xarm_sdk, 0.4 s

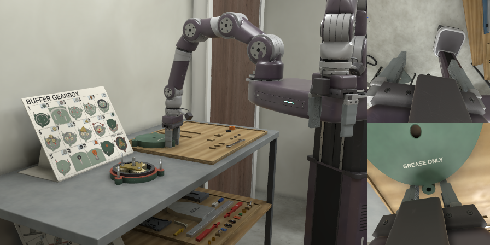R 257 -555 23, 1 -2 -100, -81 -58 0, 47. L 247 340 274, 0 0 -100, 0 -100 0, 94. Base. Camera 973 1089 483, -41 -89 -20, -91 42 1
right.set_servo_cartesian([257.1, -555.3, 23.4, 179.9, -1.3, -54.4])
right.set_gripper_position(430)
left.set_servo_cartesian([247.5, 339.7, 274.3, -179.9, 0.0, 0.0])
left.set_gripper_position(850)
base.move(0.0, 0.0, 0.0)

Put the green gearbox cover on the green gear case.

right.set_servo_cartesian([257.1, -554.7, 21.4, 179.8, -1.4, -54.4])
right.set_gripper_position(68)
left.set_servo_cartesian([247.5, 339.6, 274.2, -179.9, 0.0, 0.0])
